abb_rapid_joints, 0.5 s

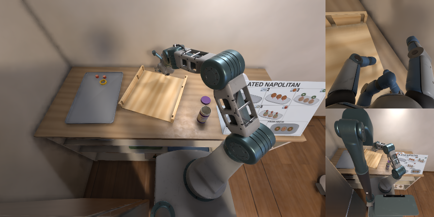R joints 54 -89 43 78 15 27 105, 695 148 91, 55 11 -83, 17 -99 -1, 34, tips 0 -26 158, 100 0 155, 0 27 157, 24 0 99. Torso joints 519. Base. Head 0 58. Camera 9 163 697, 54 0 -84, 0 -100 0
MoveAbsJ [53.6,-88.8,42.6,77.6,15.1,27.2,104.8], vmax, fine, tool0;
g_MoveTo 34.1;
Set_thumb [0.0,-26.3,157.5];
Set_index [99.8,0.0,154.7];
Set_middle [0.0,26.8,157.4];
Set_ring [23.6,0.0,98.6];
Set_torso [518.7];
Set_base [0.0,0.0,0.0];
Set_head [-0.1,57.5];

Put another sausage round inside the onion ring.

MoveAbsJ [40.3,-84.6,49.7,65.8,16.4,31.0,103.6], vmax, fine, tool0;
Set_thumb [0.0,-26.8,157.7];
Set_index [100.1,0.0,154.6];
Set_middle [0.0,26.7,157.5];
Set_ring [23.5,0.0,98.6];
Set_torso [520.9];
